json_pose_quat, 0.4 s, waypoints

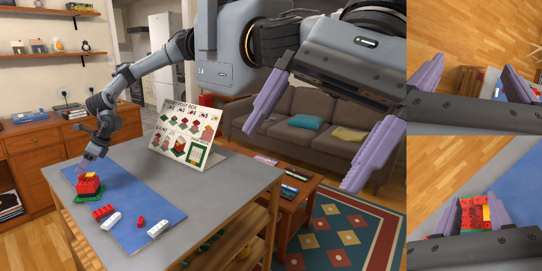R 534 -221 128, 58 -20 -79, -32 -95 0, 44. L 325 531 451, 59 -3 -80, 38 -87 32, 94. Base. Camera 508 658 551, -46 -80 -38, -86 51 -2
{"right": {"position": [0.534, -0.221, 0.128], "rotation": [0.053, 0.932, -0.155, 0.323], "gripper": 0.044}, "left": {"position": [0.325, 0.531, 0.451], "rotation": [0.095, 0.919, 0.240, 0.299], "gripper": 0.094}, "base": [0.000, 0.000, 0.000]}

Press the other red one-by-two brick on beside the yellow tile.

{"right": {"position": [0.506, -0.162, 0.135], "rotation": [0.005, 0.945, -0.014, 0.327], "gripper": 0.027}, "left": {"position": [0.325, 0.531, 0.452]}}
